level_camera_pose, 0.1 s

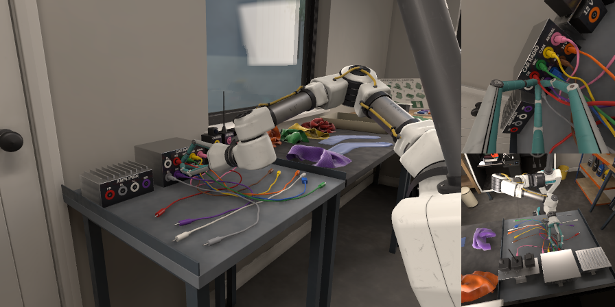R -144 284 931, -72 29 63, 22 96 -19, 0, tips 0 -8 196, 2 7 199, -3 2 199. Base. Camera 357, 0 26 97, 100 0 0
R464571483428529563522596481000t500500500i500500500m500500500 B500500500

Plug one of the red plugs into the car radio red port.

R462572486428529563522596481019t500511497i480483489m525486488
